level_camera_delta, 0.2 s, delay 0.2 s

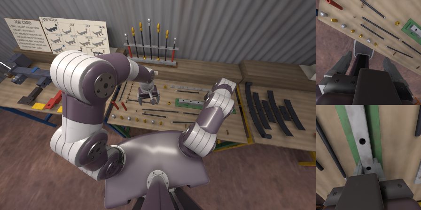R 442 866 488, 0 100 -1, 15 1 99, 30. L -54 567 339, 0 100 0, 98 0 19, 94. Base. Camera 902, 0 88 48, 100 0 0

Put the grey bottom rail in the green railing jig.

R500499500500500500516 L500500500500500500500 B500500500
